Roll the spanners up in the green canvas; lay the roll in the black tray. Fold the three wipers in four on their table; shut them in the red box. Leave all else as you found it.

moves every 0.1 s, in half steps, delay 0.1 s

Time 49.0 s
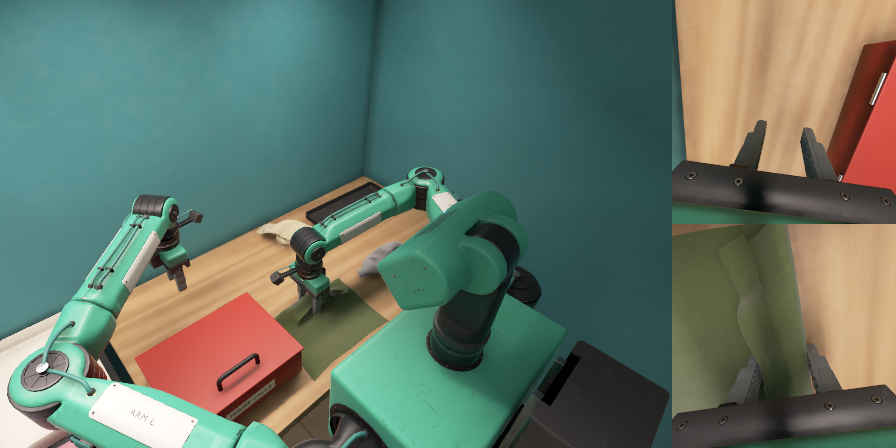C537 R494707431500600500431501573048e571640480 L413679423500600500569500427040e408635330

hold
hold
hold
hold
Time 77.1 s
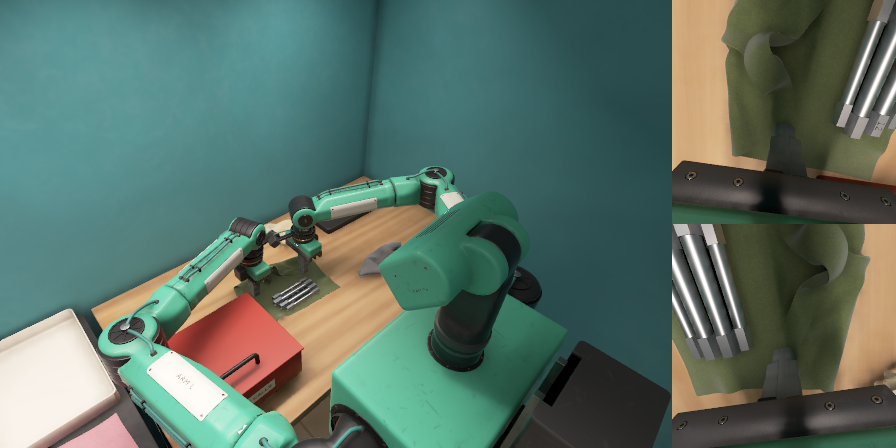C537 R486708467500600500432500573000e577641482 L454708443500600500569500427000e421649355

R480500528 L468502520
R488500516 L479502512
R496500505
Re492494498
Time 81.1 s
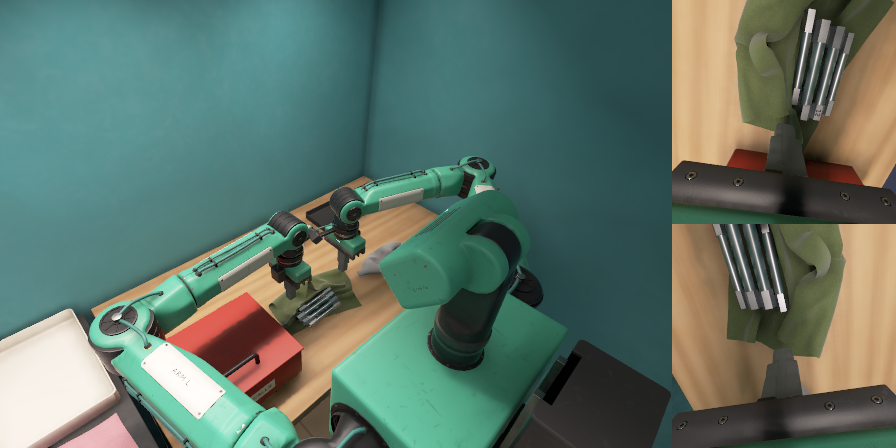C537 R516691451500600500432500573000e603632482 L482691424500600500569500427000e420640355

R488492516497484496516 L503496490500486500510
R481490529493478496500 L505494485501476498500
R477488538491472496511 L508494484501468498506
R477486538492468494500 L511496483500466500500
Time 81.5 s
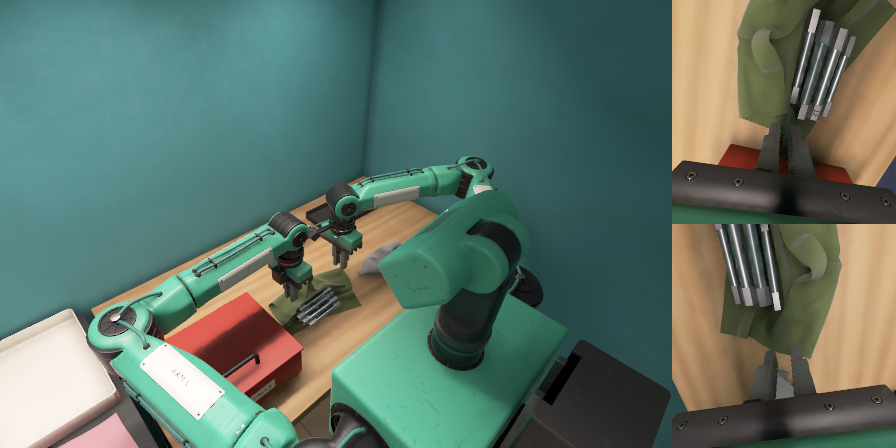C537 R513690456502600496423504564026e600633482 L483690422501600500578500437016e420640354

R476486535494468495511 L510496485500466500507
R479488530493468496500 L510496485500466500500
R480492523491468496509 L509496487500466500506e497494496
R483496516490470497500 L508496488500466500500e497494496
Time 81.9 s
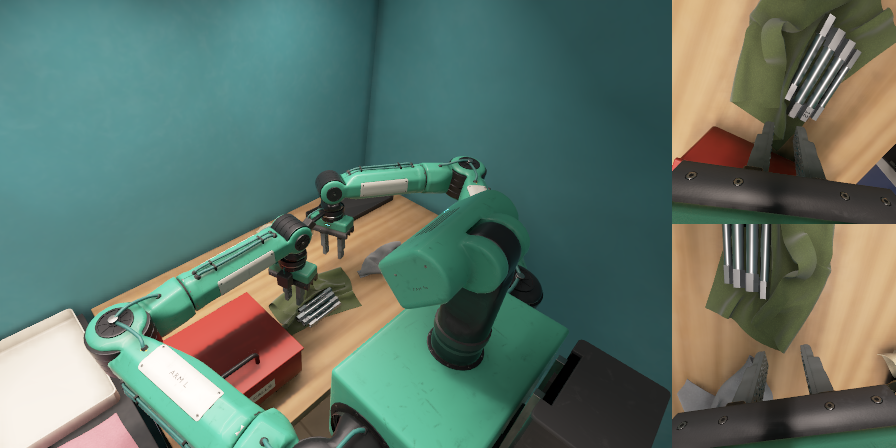C537 R508687464507599491410511543047e595633482 L485690420500600500591500459029e419640353

R483498512489470499508e476502499 L508498488500466500507e498498499
R484498510488470501500e476502499 L508498488500468500500e500500500
R483496507488470501507 L507498490500468500504e500498500
R484498505487470503500 L504500491503466499500
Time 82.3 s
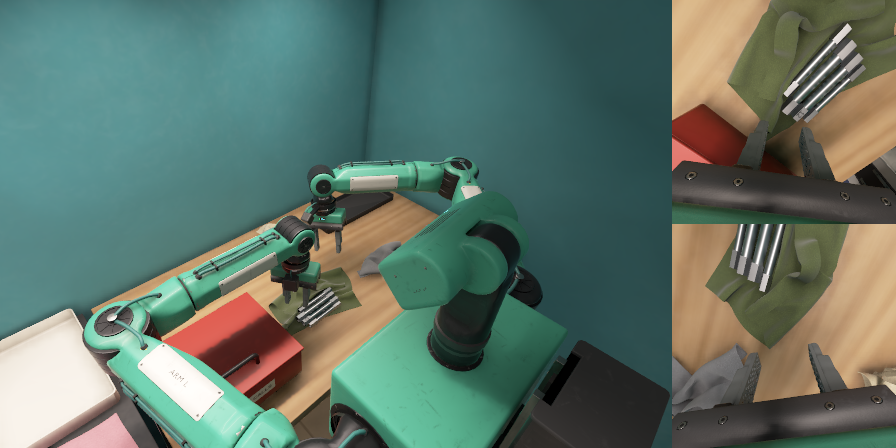C537 R504687467511598484403514520062e590634482 L487690418500600500599500483040e419639353

R482500505487472503508 L504500493504466500500
R481500502486472502500 L506500496506468501500
R480498499487470500508 L507500499507468504504
R481500497488470501500 L508502502509468504500
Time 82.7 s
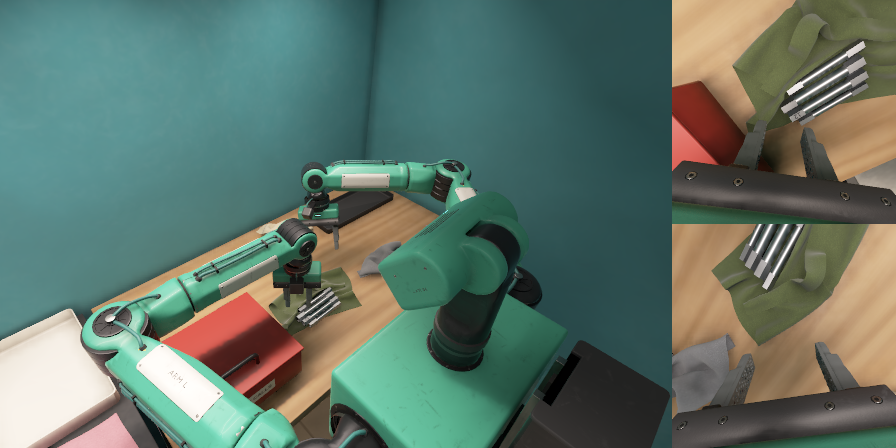C537 R500687468514596476401513496078e585636482 L488690417499600504600501508044e419638353

R482500496487470503508 L512502503510468503500
R480500495486470502500 L513502504510468503500
R479500492486470502508e461504494 L514504507510468503503
R480502490487470503500 L513506509509470504500
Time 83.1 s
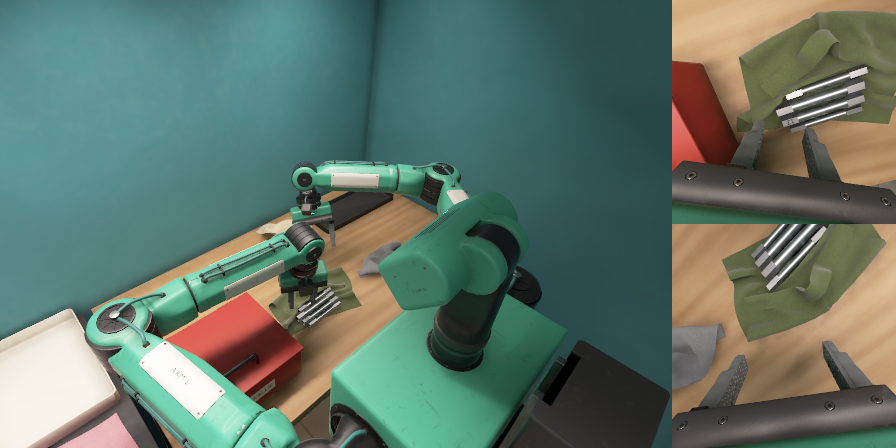C537 R496688468519594470404510473094e578638482 L490691418494599510595502532047e421638355

R479502488488470501507 L515508510511468505500e512494517
R480504486487470500500 L517508511512468503500
R479504483486470502506 L516508512510468503500
R482504482487474503500 L514508512508472502500
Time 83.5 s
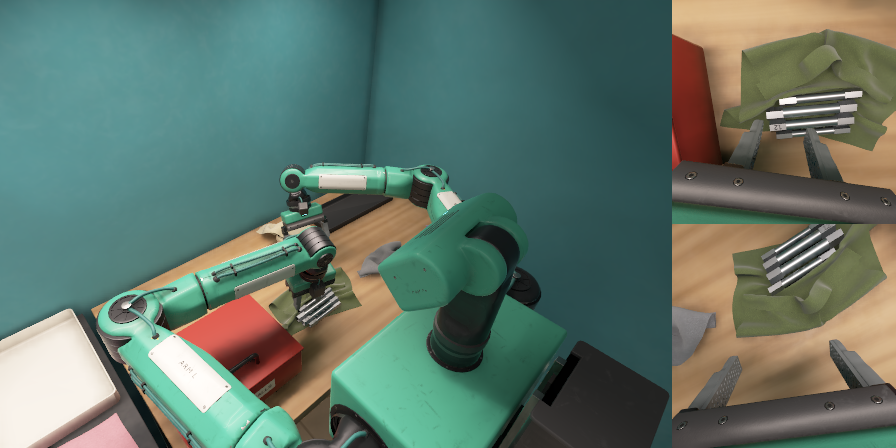C537 R492689466524591466412506454101e572639480 L493693421489598515586502551047e423637358

R484506483490478502503e469500491 L513506511507476504503
R487504485493482501500e469492491 L510504507505482503500
R492502489496488500500 L506504505505486503500
R497500492 L504510502
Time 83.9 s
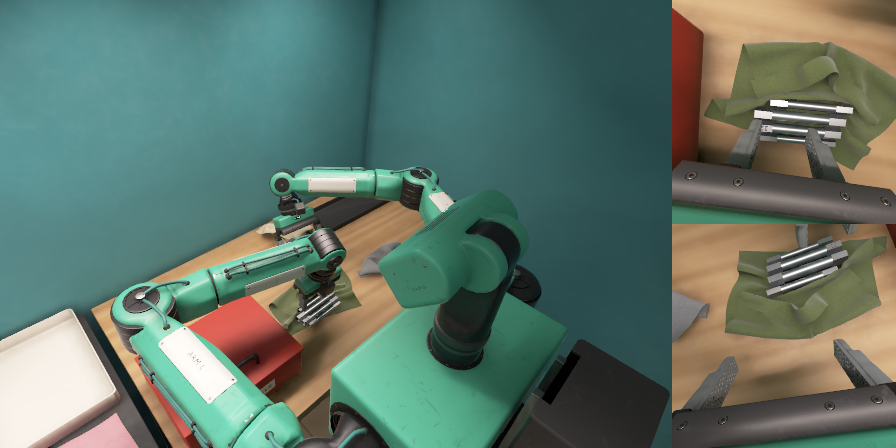C537 R488690463529588463422500438110e565640479 L496695424484597517574500567050e427638363

R499498497500498500500 L503512504
L503522504
R501498494 L501530503
R505498480 L501530503
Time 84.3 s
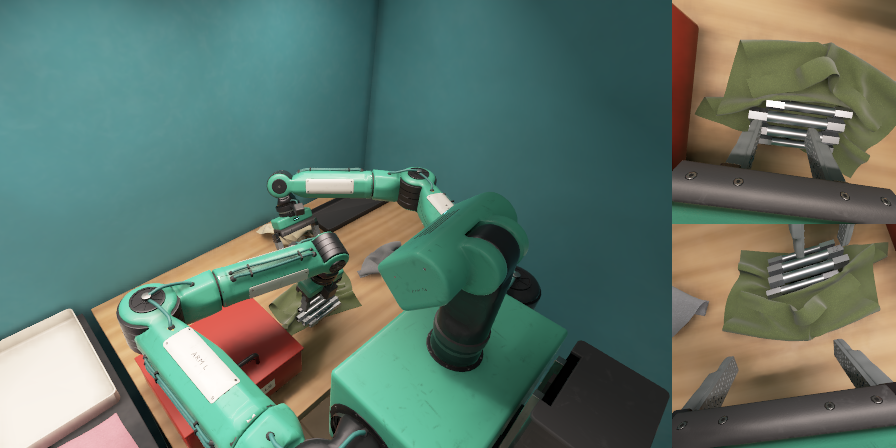C537 R488690463530588464423500436110e564640479 L496699425483597518573500569050e428641364

R510502462498500499500 L503524504
R517508444496500498500 L504518502
R518514431497500496500 L503514499
R519522434497500496500e502514501
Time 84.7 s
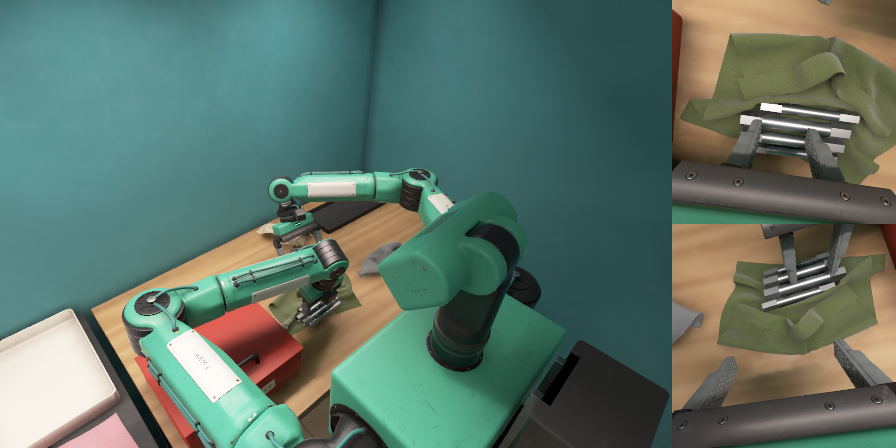C537 R491692454531587462423500437110e566642479 L497704426483597518573500568050e429643365

R517528442495500497500e502514501 L499504497
R517534452495500497500
R516536463497500496500
R515536474
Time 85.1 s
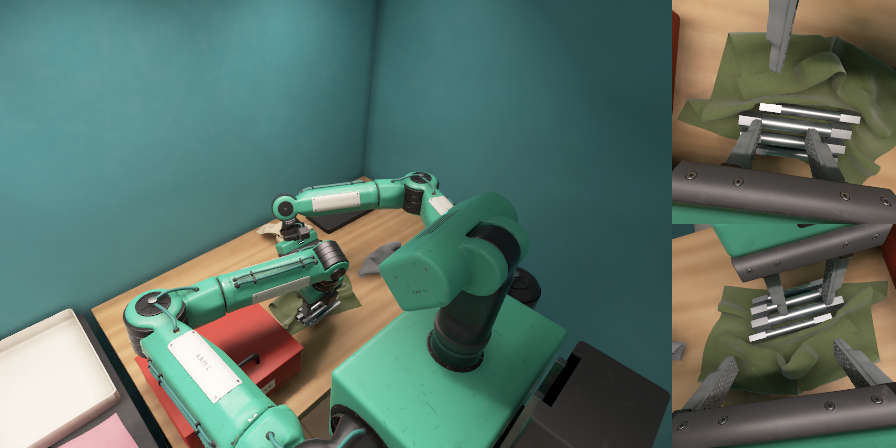C537 R494698442533585460423500436110e567646479 L497704426483597518573500568050e429643365

R512536484498502499500
R509532491
R505524494
R503512495
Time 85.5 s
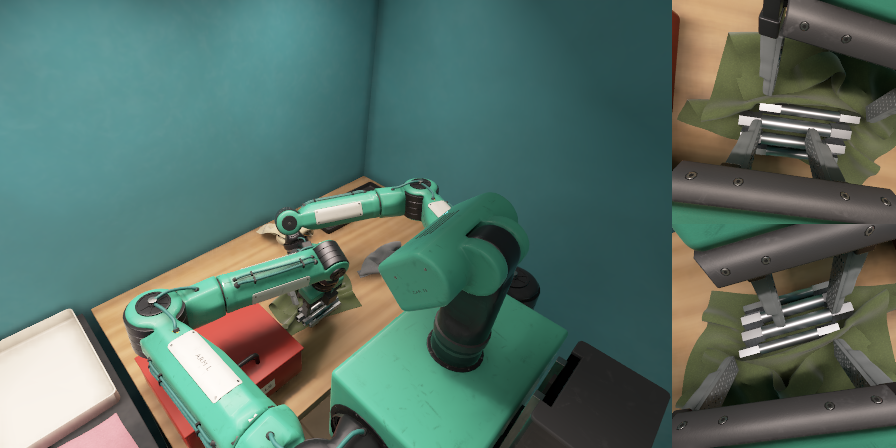C537 R497706440533585459422500437110e569650480 L497704426483597518573500568050e429643365

hold
hold
hold
L499506497
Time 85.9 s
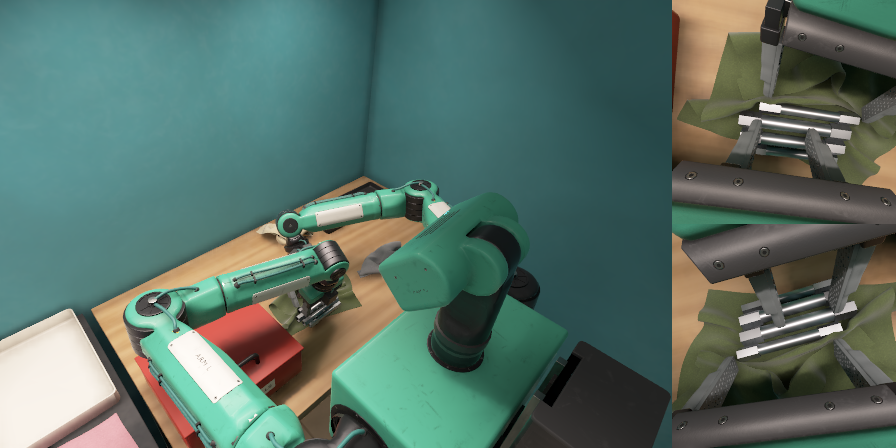C537 R497706439533585459422500437110e569650480 L497704426483597518573500568050e429644365

R498504499 L499508497
R494504504
R488504510502500501500
R482504518505500503500
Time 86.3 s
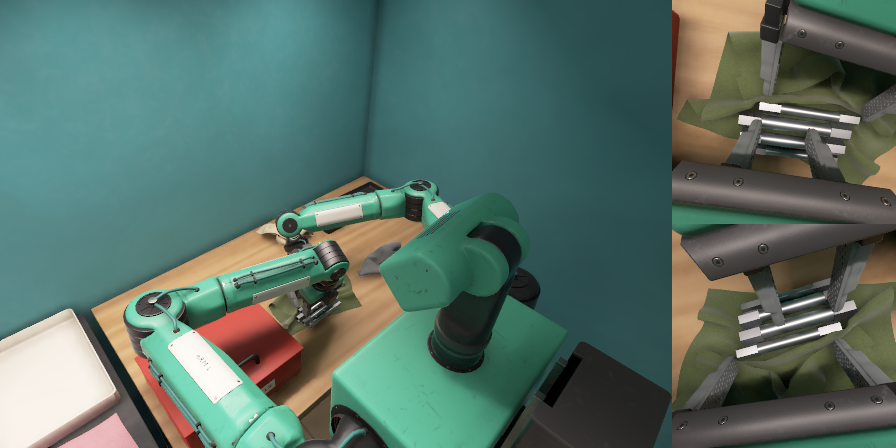C537 R496706440533585459422499437110e568650479 L497704426483597518573500568050e429644365

R477504524507500504500e480494495
R473504527507500504500e480490495
R473504527506500505500
R473504527506500505500
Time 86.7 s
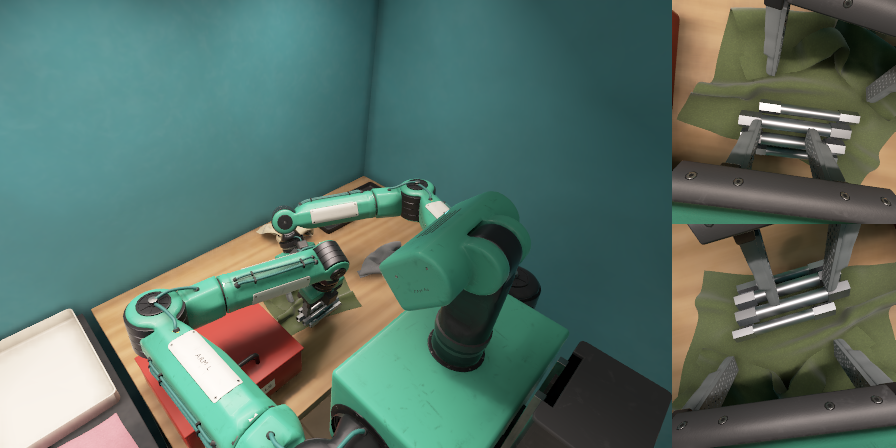C537 R491707445531587462423500437110e565649479 L497704426483597518573500568050e429644365

R472504529507500504500
R473502527507500504500
R473502527506500505500
R477502524506500505500
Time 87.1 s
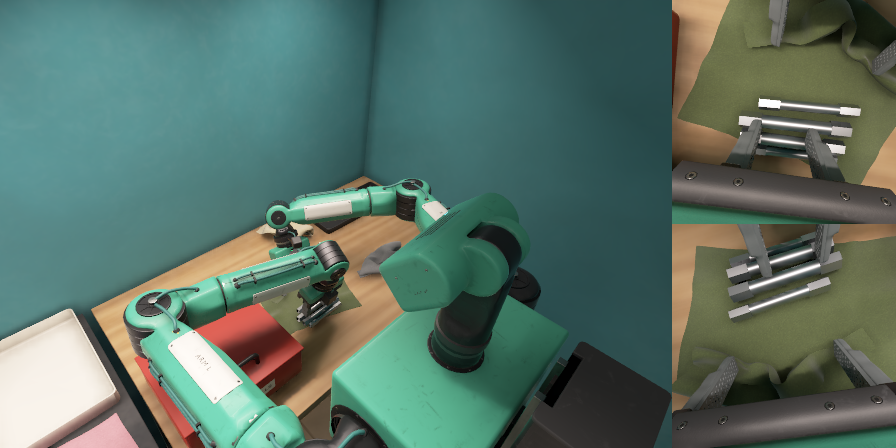C537 R485707451528589465423500437110e561648478 L497704426483597518573500568050e429644365

R480502522507500504500
R484502514
R488502510504500502500
R495502506
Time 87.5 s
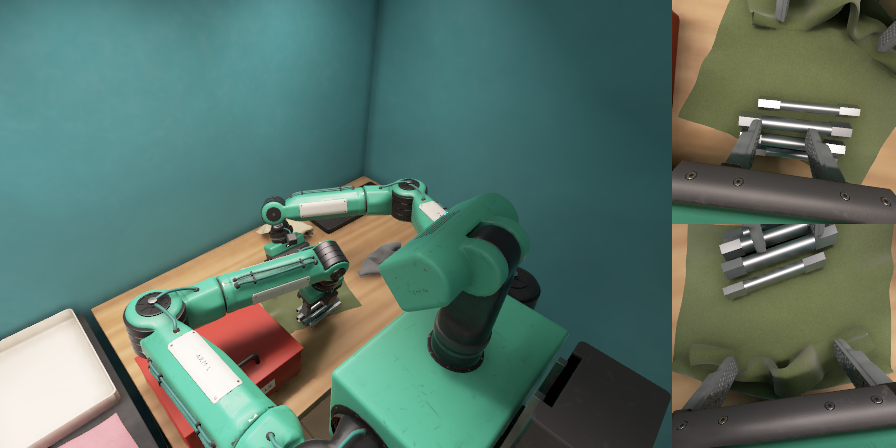C537 R481707455526591468423500437110e559648477 L497704426483597518573500568050e429644365

R498502504
hold
hold
hold
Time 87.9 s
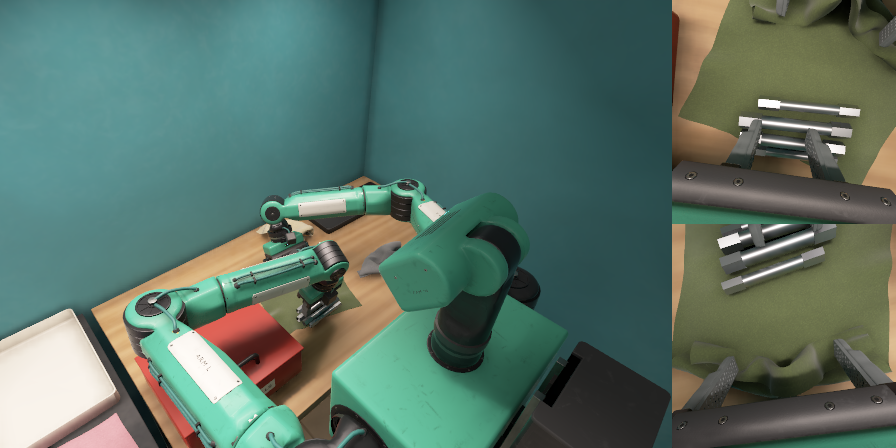C537 R481707456526591468423500437110e559648477 L497704426483597518573500568050e428644365

hold
R500502500
hold
hold
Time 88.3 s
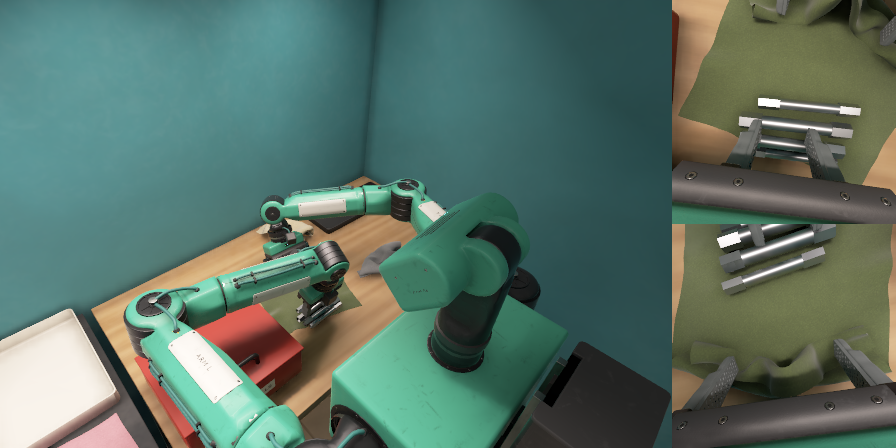C537 R481707456526591468423500437110e559648477 L497704426483597518573500568050e429644365

R495502506502500501500e495496497
R487502514504502502500e491494496
R480502522507504504500e485492495
R475502528508502506500
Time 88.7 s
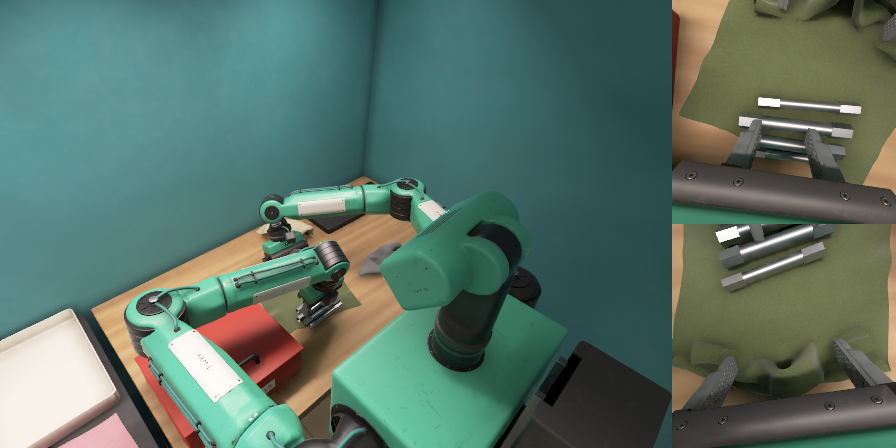C537 R479707458525592469422500437110e558646476 L497704426483597518573500568050e429643365

R472504531508502506500
R472504531509504504500
R472504531509504504500
R472504529508504506500
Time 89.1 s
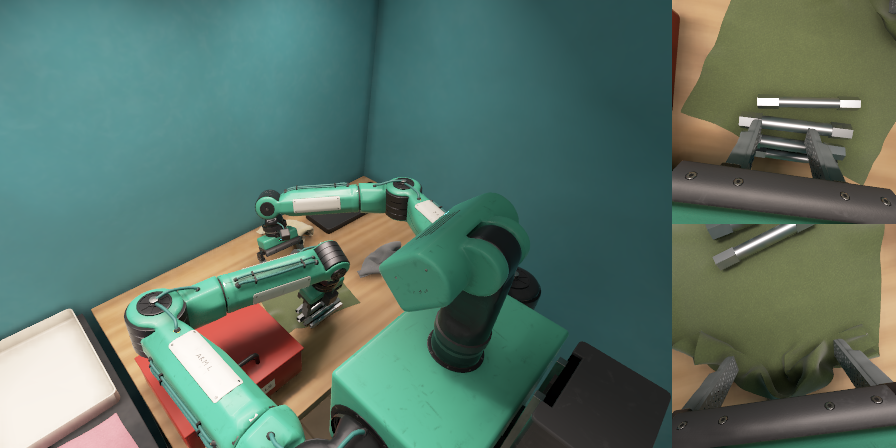C537 R474707464520594474421500439110e554646475 L497704426483597518573501568050e429644365

R476504526508504506500
R478502523509502504500
R482502518
R489502513504502502500
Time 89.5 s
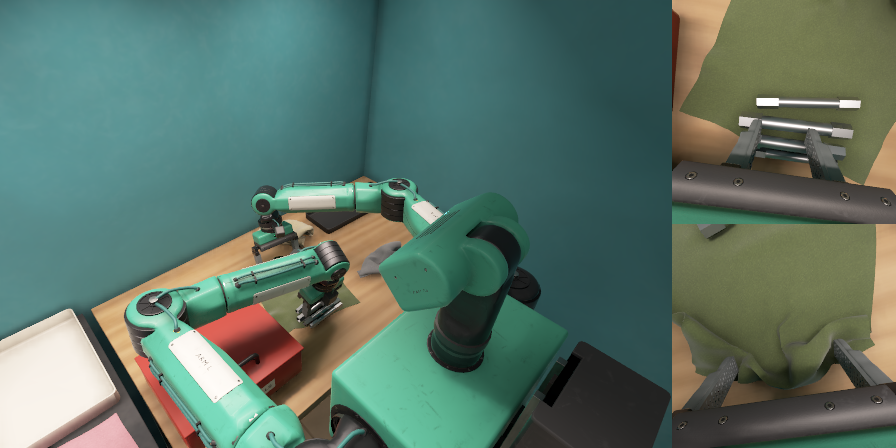C537 R468707470516596478420500440110e551646474 L497704426483597518573501568050e429644365

R495502506
R499502502502500501500
hold
hold
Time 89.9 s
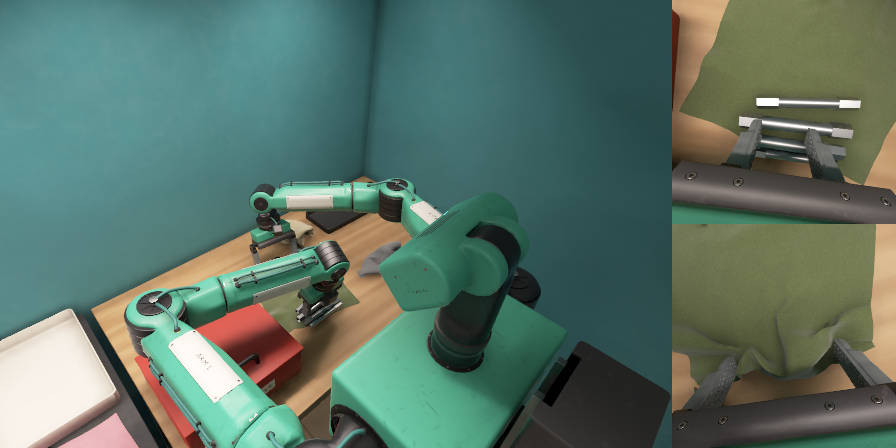C537 R467707471515597479420500441110e551646474 L497704426483597518573501568050e429644365

R503478499505506503500 L500494496497500496500
R504454500511514505497e518468509 L501480494496500494500e497502496
R508434502513520509500e528456511 L503462490495500491500e491484491
R514430503515526510496 L505452485492500489500
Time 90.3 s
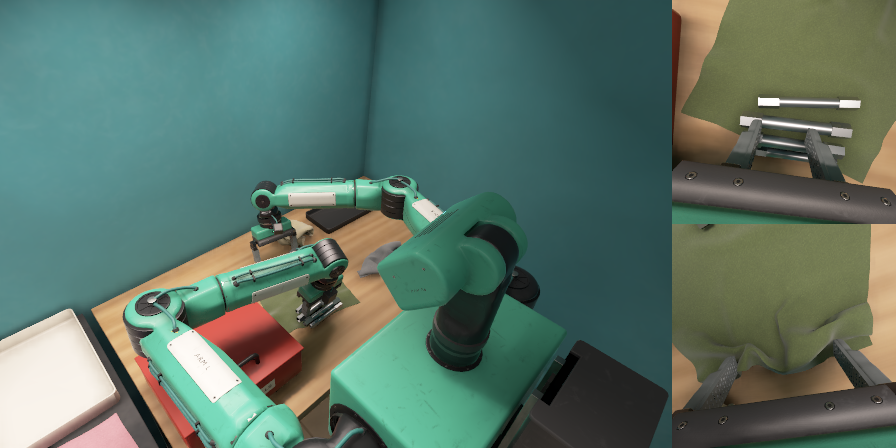C537 R468701472511598483416500446107e555640476 L497702425485598515573500569050e428642364

R522446506513532506500 L508458484491502491500
R527464509508536502494 L508468484489504490506
R533476510504538500500 L510478480489506490500
R539476510504538500494 L514480476489508490500
